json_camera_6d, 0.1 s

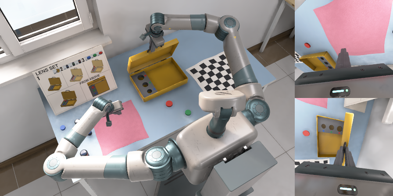R 27 -285 1547, -9 33 94, -46 -85 25, 10. L -163 83 1544, 22 18 96, -92 35 15, 0. Base. Camera 1432, -3 -54 -84
{"right": {"position": [0.027, -0.285, 1.547], "rotation": [-0.885, 0.408, -0.224, -0.457, -0.852, 0.254], "gripper": 0.010}, "left": {"position": [-0.163, 0.083, 1.544], "rotation": [0.314, 0.918, -0.244, -0.923, 0.355, 0.148], "gripper": 0.000}, "base": [0.000, 0.000, 0.000]}

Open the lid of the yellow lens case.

{"right": {"position": [-0.005, -0.335, 1.569], "rotation": [-0.882, 0.412, -0.229, -0.461, -0.855, 0.237], "gripper": 0.000}, "left": {"position": [-0.227, 0.110, 1.530], "rotation": [0.363, 0.865, -0.347, -0.920, 0.392, 0.013], "gripper": 0.000}, "base": [0.000, 0.000, 0.000]}
